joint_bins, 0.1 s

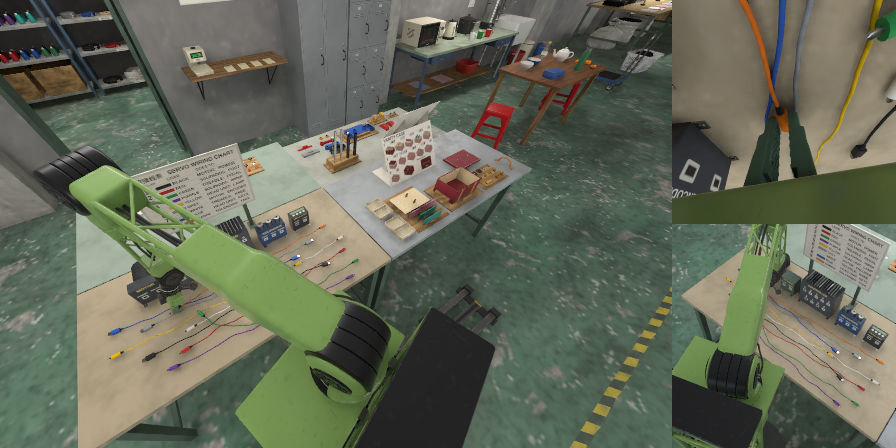R joints -11 72 105 -77 -19 6, 794 220 4, 5 34 -94, -99 13 0, 13. Torso joints 924. Base. Camera -12 133 1062, 40 -52 -75, -79 -61 0

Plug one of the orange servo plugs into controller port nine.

128 128 128 128 128 128 0 128 128 128 128
